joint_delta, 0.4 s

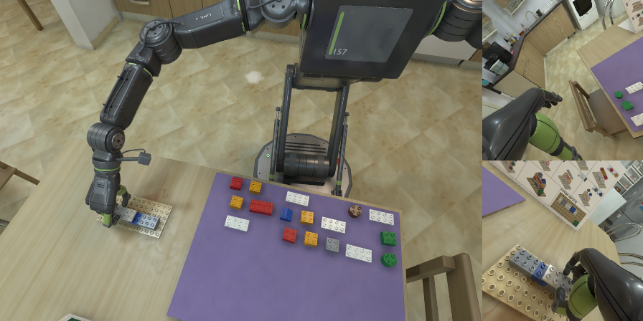R joints 43 74 -55 64 90 -36 -8, 507 -595 31, 4 2 -100, 99 -14 4, 13, tips 17 28 107, 17 67 107, 6 45 62, -11 43 56, -22 42 51. L joints 84 67 -55 120 74 -93 48, 446 285 305, 0 0 -100, -100 0 0, 96, tips 15 12 123, 21 -106 124, 4 -106 125, -13 -107 122, -28 -104 102. Torso joints 359. Base. Camera 746 -232 738, -53 -7 -85, -11 99 -1

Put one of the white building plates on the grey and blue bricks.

R489483501476513509474487t501511495i502490496m500500500r500500500l501500500 L501498499499499499500500 B500500500
